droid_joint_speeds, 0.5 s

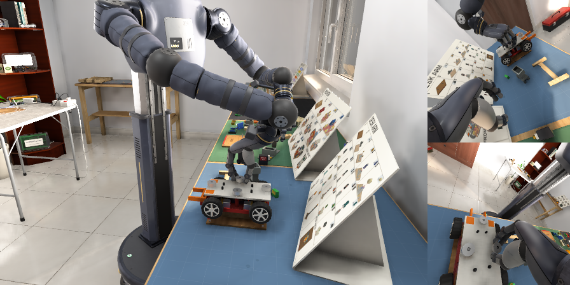R joints 67 8 -89 41 95 -104 -150, 521 -120 855, 0 0 -100, -100 -8 0, 19, tips 15 31 125, 24 64 126, 7 66 126, -10 40 66, -22 39 60. L joints 17 46 -35 116 51 -62 -6, 449 169 895, 0 0 -100, -67 74 0, 37, tips 14 -20 125, 23 -73 125, 7 -73 125, -10 -40 66, -21 -39 59. Torso joints 780. Base. Camera 996 -687 1216, -68 66 -33, 70 72 0

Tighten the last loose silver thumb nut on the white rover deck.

[-0.15, 0.40, 0.32, 0.37, 0.30, 0.48, 1.19, 0.97, 0.001, 0.015, -0.005, 0.000, -0.006, -0.002, -0.002, -0.006, -0.003, 0.000, 0.001, -0.009, 0.001, 0.001, -0.008, 0.00, 0.00, 0.00, 0.00, 0.00, 0.00, 0.00, 0.61, 0.000, 0.000, 0.000, 0.000, 0.000, 0.000, 0.000, 0.000, 0.000, 0.000, 0.000, 0.000, 0.000, 0.000, 0.000, 0.000, 0.000, 0.000, 0.000]
